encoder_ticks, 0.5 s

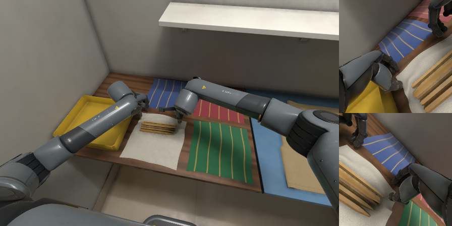R joints 68 27 -76 75 -135 62 -116, 585 57 35, -7 -2 -100, 99 12 -8, 28, tips 17 24 124, 26 69 125, 6 69 125, -13 40 67. L joints 17 45 -30 103 31 -63 33, 590 248 36, -6 -1 -100, -99 12 6, 35, tips 17 -21 124, 26 -72 125, 6 -72 125, -13 -40 67. Torso joints 677. Base. Head 11 50. Camera 126 15 627, 62 13 -77, 20 -98 0
2824,2350,1186,2897,508,2753,731,28,17,24,124,26,69,125,6,69,125,-13,40,67,2238,2560,1703,3221,2399,1332,2421,35,17,-21,124,26,-72,125,6,-72,125,-13,-40,67,677,0,0,2048,2178,2622

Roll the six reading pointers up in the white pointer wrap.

2837,2319,1197,2836,599,2737,587,28,17,24,124,26,69,124,6,69,125,-13,40,67,2278,2577,1688,3220,2499,1289,2333,35,17,-21,123,25,-72,125,6,-72,125,-13,-40,67,677,0,0,2048,2178,2623
